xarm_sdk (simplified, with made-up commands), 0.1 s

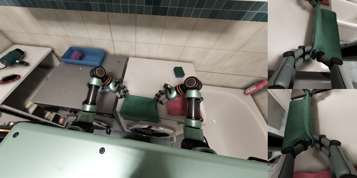R 439 -100 887, -10 65 -75, 99 -2 -15, 0, tips 0 -9 143, 12 7 146, -12 8 145. L 439 117 888, -9 -65 -76, -99 -4 15, 0, tips 0 7 142, 12 -9 145, -12 -8 144. Base. Head 9 57. Camera 122 10 1482, 53 8 -84, 15 -99 0
right.set_servo_cartesian([438.9, -99.7, 887.2, -168.6, -40.0, 81.2])
right.set_gripper_position(0)
right.move_thumb(0.0, -8.5, 143.2)
right.move_index(11.5, 7.4, 145.7)
right.move_middle(-11.5, 8.1, 145.1)
left.set_servo_cartesian([438.9, 116.6, 888.0, 168.5, -39.3, -80.5])
left.set_gripper_position(0)
left.move_thumb(0.0, 6.6, 142.2)
left.move_index(11.5, -8.6, 145.4)
left.move_middle(-11.5, -8.1, 144.4)
base.move(0.0, 0.0, 0.0)
head.move(8.6, 57.3)

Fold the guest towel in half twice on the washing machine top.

right.set_servo_cartesian([478.3, -99.5, 883.8, -169.9, -36.7, 82.0])
right.move_thumb(0.0, 13.2, 130.8)
right.move_index(11.5, -11.1, 135.8)
right.move_middle(-11.5, -10.1, 136.5)
left.set_servo_cartesian([478.4, 117.8, 884.6, 169.8, -36.3, -81.3])
left.move_thumb(0.0, -13.4, 130.2)
left.move_index(11.5, 8.5, 136.6)
left.move_middle(-11.5, 7.7, 136.6)
head.move(8.4, 57.3)
